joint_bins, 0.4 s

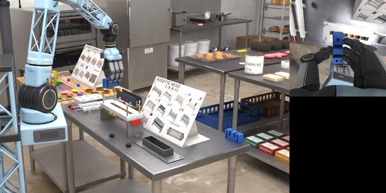R joints -45 10 -7 115 1 55 105, 473 328 273, 1 -1 -100, 40 -92 1, 26, tips 0 -25 175, 30 24 178, 0 24 178, -30 25 178. Torso joints 531. Base. Camera 20 -1886 841, 27 92 -29, 96 -28 0

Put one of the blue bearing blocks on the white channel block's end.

117 144 131 116 128 125 162 18 128 128 128 128 128 128 128 128 128 128 128 128 128 128 128 128
